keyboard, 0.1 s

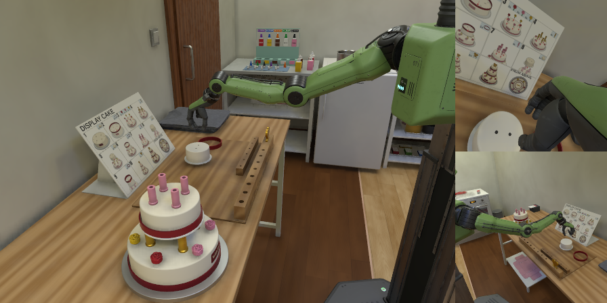R -133 518 1298, 0 100 1, -81 -1 58, 34, tips 15 22 124, 24 72 125, 7 71 125, -10 40 66. Base. Camera 676, -1 44 90, 100 3 0

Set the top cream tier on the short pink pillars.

> f10
